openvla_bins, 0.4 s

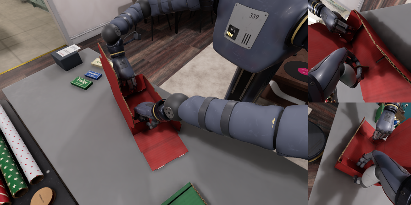R -109 -80 706, 0 58 81, 43 73 -53, 32, tips 15 25 123, 23 71 125, 6 73 125, -10 41 63, -21 39 57. L -34 84 585, -27 74 62, 52 65 -55, 0, tips 18 -38 106, 19 -52 108, 6 -45 63, -10 -42 56, -22 -42 51. Base. Camera 526, -5 -66 -75

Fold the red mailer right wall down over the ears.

129 129 128 130 128 129 78 128 128 128 128 128 128 128 128 128 128 128 128 128 128 128 128 128 128 128 128 128 0 128 131 130 127 125 131 128 128 128 128 128 128 128 128 128 128 128 128
